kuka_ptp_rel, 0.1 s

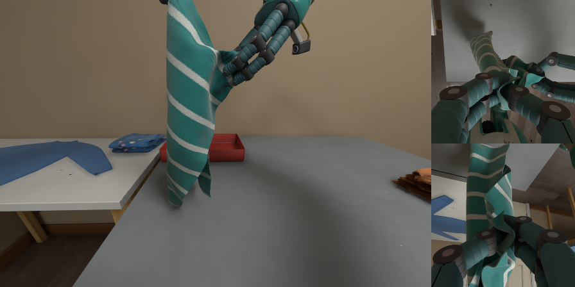R joints 81 47 -45 85 114 -85 -145, 469 -32 1103, -18 63 -76, -94 -35 -7, 0, tips 0 -4 144, 12 3 147, -12 2 148. L joints 116 48 -72 74 -63 96 -29, 489 64 1211, 1 -21 -98, 7 -97 21, 0, tips 0 3 146, 12 -1 146, -12 -6 148. Torso joints 486. Base. Head 0 22. Camera 201 0 1081, 93 0 -37, 0 -100 0

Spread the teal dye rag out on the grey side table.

R: PTP_REL {A1 1.35, A2 0.81, A3 -1.06, A4 0.43, A5 -0.59, A6 0.65, A7 0.81}
L: PTP_REL {A1 0.14, A2 0.48, A3 -0.46, A4 0.40, A5 -0.29, A6 -0.72, A7 3.41}
